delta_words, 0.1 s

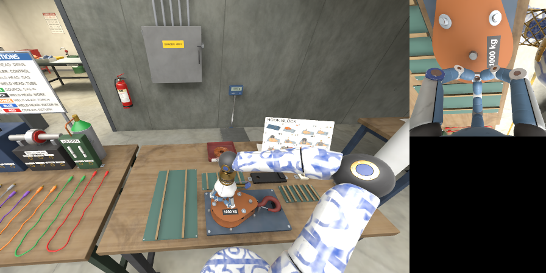R 86 639 368, 0 100 0, -50 0 -87, 12, tips 0 -15 131, 12 6 132, -12 6 132. Base. Camera 743, 0 60 80, 100 0 0

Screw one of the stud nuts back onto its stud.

R left 31 away 4 ccw 14 close 12t500505497i492496495m508496495 B500500500
